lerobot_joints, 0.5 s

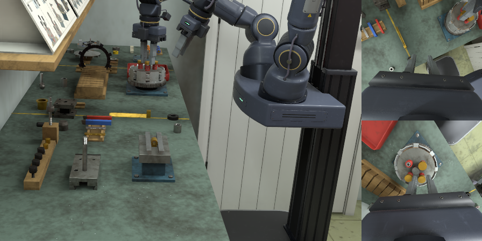R joints 0 61 56 76 -62 87 -169, 508 14 114, 0 0 -100, -77 63 0, 25. L joints -27 0 -29 114 -7 44 -33, 429 237 194, 36 -22 -91, -51 -86 1, 30. Torso joints 504. Base. Camera 606 1759 507, -12 -94 -33, -99 11 7
{"right_j1.pos": 0.4, "right_j2.pos": 61.5, "right_j3.pos": 56.4, "right_j4.pos": 75.6, "right_j5.pos": -61.6, "right_j6.pos": 87.0, "right_j7.pos": -169.5, "right_grip.pos": 22, "left_j1.pos": -26.6, "left_j2.pos": 0.3, "left_j3.pos": -29.3, "left_j4.pos": 113.9, "left_j5.pos": -6.9, "left_j6.pos": 44.5, "left_j7.pos": -33.1, "left_grip.pos": 27, "t1.pos": 503.8, "forward.pos": 0.0, "left.pos": 0.0, "turn_left.pos": 0.0}

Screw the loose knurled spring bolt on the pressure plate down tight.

{"right_j1.pos": 0.6, "right_j2.pos": 61.3, "right_j3.pos": 56.5, "right_j4.pos": 76.1, "right_j5.pos": -61.6, "right_j6.pos": 86.5, "right_j7.pos": -169.3, "right_grip.pos": 1, "left_j1.pos": -26.6, "left_j2.pos": 0.3, "left_j3.pos": -29.3, "left_j4.pos": 113.9, "left_j5.pos": -6.9, "left_j6.pos": 44.5, "left_j7.pos": -33.0, "left_grip.pos": 27, "t1.pos": 503.8, "forward.pos": 0.0, "left.pos": 0.2, "turn_left.pos": 0.0}
